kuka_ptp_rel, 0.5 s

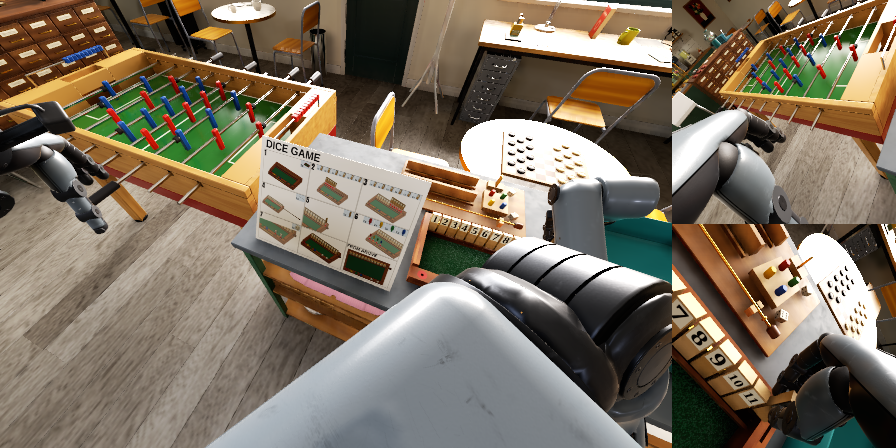R joints -35 20 59 113 27 -88 -5, 63 -688 89, -40 4 -92, 58 -76 -29, 9, tips 17 34 123, 25 60 124, 6 59 124, -14 43 56. L joints 60 65 -39 134 61 -97 72, 516 123 354, 0 0 -100, -100 0 0, 96, tips 17 13 122, 29 -106 123, 6 -107 125, -18 -107 121. Torso joints 718. Base. Head -34 54. Camera 111 -41 624, 49 -33 -81, -56 -83 0

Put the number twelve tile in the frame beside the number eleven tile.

R: PTP_REL {A1 -0.30, A2 -1.47, A3 -0.70, A4 -0.32, A5 -0.74, A6 1.74, A7 -0.38}
R: GRIP(0.0)
